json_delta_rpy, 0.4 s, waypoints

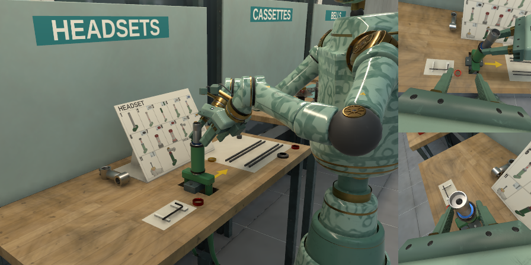R 529 80 981, 52 49 -70, 69 -73 -1, 53. L 462 214 1023, 52 -39 -76, -61 -79 -1, 52. Base. Camera 355 1162 1349, 15 -94 -30, -99 -15 -1

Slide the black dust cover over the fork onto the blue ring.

{"right": {"position": {"x": -34.6, "y": -47.4, "z": 18.2}, "rotation": {"roll": 0.0, "pitch": 0.0, "yaw": -0.6}}, "left": {"position": {"x": -0.1, "y": -0.4, "z": 0.1}}}
